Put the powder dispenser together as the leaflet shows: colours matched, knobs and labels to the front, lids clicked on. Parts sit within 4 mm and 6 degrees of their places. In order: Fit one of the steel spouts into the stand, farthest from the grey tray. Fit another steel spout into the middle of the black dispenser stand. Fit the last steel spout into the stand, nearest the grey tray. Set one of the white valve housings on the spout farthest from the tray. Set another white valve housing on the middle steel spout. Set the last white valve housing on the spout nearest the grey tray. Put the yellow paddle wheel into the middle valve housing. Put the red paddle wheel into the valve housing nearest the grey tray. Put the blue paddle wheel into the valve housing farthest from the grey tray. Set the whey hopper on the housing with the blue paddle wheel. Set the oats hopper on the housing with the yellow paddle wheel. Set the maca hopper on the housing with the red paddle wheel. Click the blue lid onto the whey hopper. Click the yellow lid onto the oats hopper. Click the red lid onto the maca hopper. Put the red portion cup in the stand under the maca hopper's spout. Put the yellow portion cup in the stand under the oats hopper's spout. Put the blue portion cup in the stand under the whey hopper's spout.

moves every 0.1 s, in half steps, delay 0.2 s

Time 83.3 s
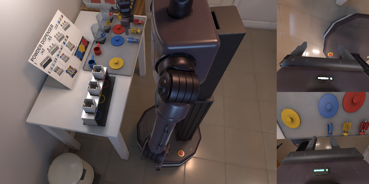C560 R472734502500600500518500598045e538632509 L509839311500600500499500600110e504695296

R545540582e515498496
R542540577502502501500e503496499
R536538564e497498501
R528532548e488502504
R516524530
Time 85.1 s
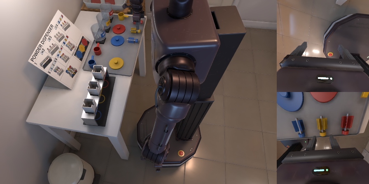C560 R486750528500600500519500598045e538631509 L509839311500600500499500600110e504695296

R504522498e470494508
R506532499e463492508
R504536498e458496508
R502534497e459500506
R501524498e468502505
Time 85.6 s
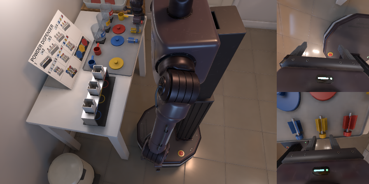C560 R486757528500600500520500598045e530629511 L509839311500600500499500600110e504695296

R501514498e479500502
hold
hold
hold
R501498498500500500460
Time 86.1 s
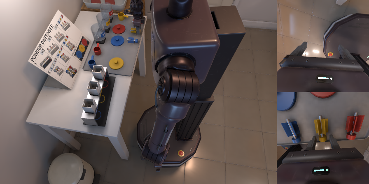C560 R486762528500600500520500598045e525629511 L509839311500600500499500600110e504695296

R501498498500500500460
R501498498500500500460
hold
R501498498502500501467
hold
hold
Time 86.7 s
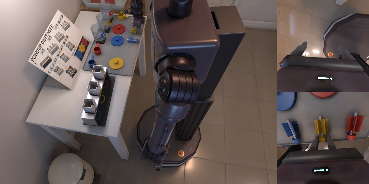C560 R486762528500600500520500598027e525629511 L509839311500600500499500600110e504695296

R502490497
R500478493
R495466479
R487456459e526486498
R480448440498500499500 Le500500500
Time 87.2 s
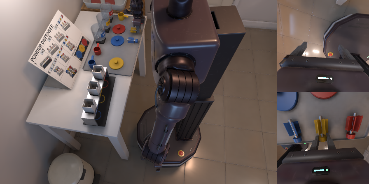C560 R486759527499600500520500598027e529628511 L509839311500600500499500600110e504695296

R473442426e525490493
R472440418500498500500
R471442415
R470444414498498499500
R468444412
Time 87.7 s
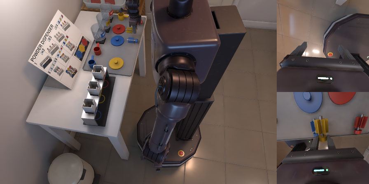C560 R479743508499600500519500598027e536625509 L509839311500600500499500600110e504695296

R469446411
R469446408e471514504
R467450407497498501500
R467454407
R468458405500498500500
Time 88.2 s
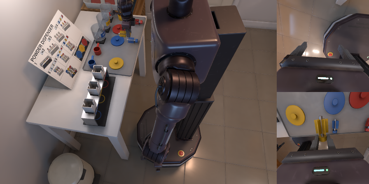C560 R469728484500600499518501598027e529627511 L509839311500600500499500600110e504695296

R466462404500498500500
R465466403
R464470400
R465474399498498499500e380498473
R464478400e381492462
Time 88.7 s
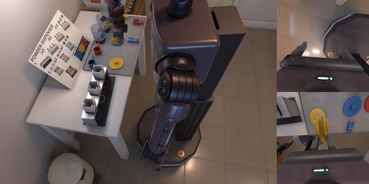C560 R459718457500600499517501599027e503630510 L509839311500600500499500600110e504695296

R463482399e383480448 Le498500499
R466488397499498502500e386466434
R465492396e390450420
R465496399e404458414
R464500400e417482412
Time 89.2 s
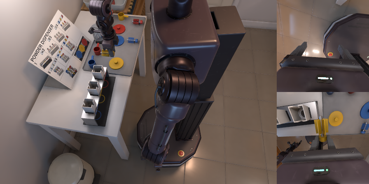C560 R449713429500600498515502599027e470622493 L509839311500600500499500600110e503695295

R464506400497498501500e431500414
R465508403e440506410
R467510407499498502500
R472512420
R479514439
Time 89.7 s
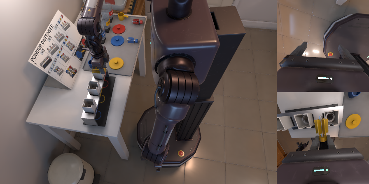C560 R438715401500600497514502599027e451621468 L509839311500600500499500600110e504695296

R489512463
R495512482
hold
hold
hold
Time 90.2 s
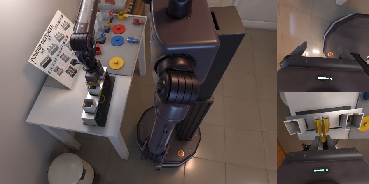C560 R433719389500600497514503599027e447623458 L509839311500600500499500600110e504695296

R502500501
hold
R505506503497498501500
R507512505
R508518503
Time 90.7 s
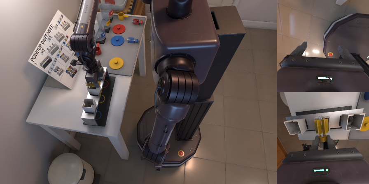C560 R433719389499600497514503599027e447624459 L509839311500600500499500600110e504695296

R504522501
R502524501
R502524501
R502524501
R503524502
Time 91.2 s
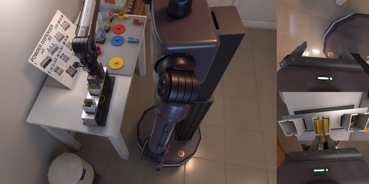C560 R434725389499600496513504599027e447627458 L509839311500600500499500600110e504695296

R503520502
R501514503
R501506503
hold
hold
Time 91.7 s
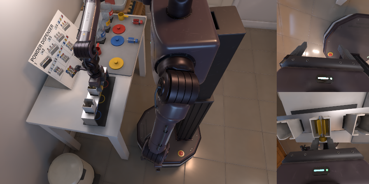C560 R434731389499600496513504599027e447630458 L509839311500600500499500600110e504695296

R503502502500500500518
hold
hold
hold
hold
hold
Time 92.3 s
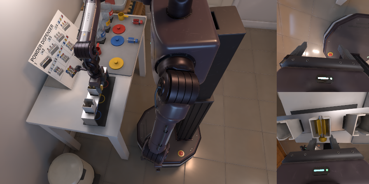C560 R434731389499600496513504599045e447630458 L509839311500600500499500600110e504695296

R502494501
R502486501
R503470507
R505454513e506470519
R515454535e512464535
R525464566e526472564
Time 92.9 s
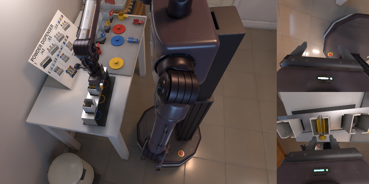C560 R434725390499600496513504599045e448627460 L509839311500600500499500600110e504695296

R531480589500502500500
R534496599
R536508600
R537516598501500498500
R537518598503502499500
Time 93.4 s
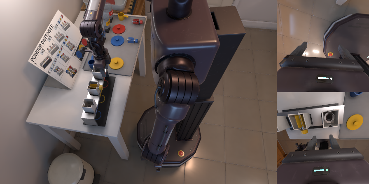C560 R443721414499600496514504599045e460623482 L509839311500600500499500600110e504695296

R535518597
R535520597
R537522598e589508558
R535520597501502498500
R534518596
